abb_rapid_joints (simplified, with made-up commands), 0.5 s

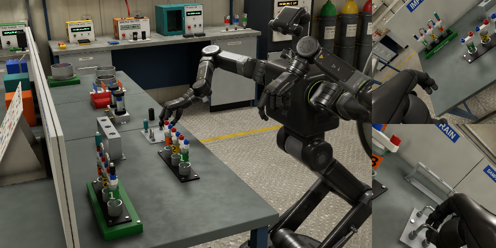R joints 112 71 -123 132 18 -57 90, 486 -271 57, 41 -1 -91, 91 0 41, 4, tips 15 35 124, 24 53 126, 6 55 125, -10 40 63, -21 39 57. L joints 134 77 -79 136 100 -99 60, 308 274 257, 0 0 -100, -100 0 0, 56, tips 15 -11 125, 24 -82 125, 7 -82 125, -10 -40 66, -21 -39 60. Torso joints 252. Base. Camera 1013 1321 706, -34 -87 -36, -93 37 -3
T_ROB_R: MoveAbsJ [112.2,71.5,-122.8,132.4,18.1,-56.9,89.8], v10, fine, tool0;
T_ROB_R: g_MoveTo 3.8;
T_ROB_R: Set_thumb [14.8,34.7,123.8];
T_ROB_R: Set_index [24.0,52.6,125.6];
T_ROB_R: Set_middle [6.2,54.5,124.8];
T_ROB_R: Set_ring [-10.1,40.0,63.4];
T_ROB_R: Set_little [-21.0,39.4,57.2];
T_ROB_L: MoveAbsJ [134.1,76.7,-79.1,136.1,100.3,-99.1,60.2], v10, fine, tool0;
T_ROB_L: g_MoveTo 56.1;
T_ROB_L: Set_thumb [15.2,-10.9,124.6];
T_ROB_L: Set_index [24.2,-82.4,125.4];
T_ROB_L: Set_middle [6.7,-81.7,124.8];
T_ROB_L: Set_ring [-10.2,-40.2,65.8];
T_ROB_L: Set_little [-21.3,-38.9,59.6];
Set_torso [252.0];
Set_base [0.0,0.0,0.0];

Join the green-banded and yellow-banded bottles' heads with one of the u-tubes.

T_ROB_R: MoveAbsJ [121.5,71.2,-119.6,133.5,32.2,-59.7,82.4], v150, fine, tool0;
T_ROB_R: g_MoveTo 0.0;
T_ROB_R: Set_thumb [15.0,39.3,122.5];
T_ROB_R: Set_index [22.7,49.7,124.7];
T_ROB_R: Set_middle [6.2,52.3,123.8];
T_ROB_R: Set_ring [-10.1,41.0,61.0];
T_ROB_R: Set_little [-21.1,40.4,54.7];
T_ROB_L: MoveAbsJ [133.9,76.9,-79.3,136.3,100.0,-98.8,60.1], v10, fine, tool0;
T_ROB_L: g_MoveTo 56.5;
T_ROB_L: Set_thumb [15.2,-11.0,124.6];
T_ROB_L: Set_index [24.2,-83.1,125.3];
T_ROB_L: Set_middle [6.7,-81.8,124.9];
T_ROB_L: Set_ring [-10.3,-40.2,65.0];
T_ROB_L: Set_little [-21.0,-38.8,59.7];
Set_torso [253.6];
Set_base [0.2,-0.1,0.0];
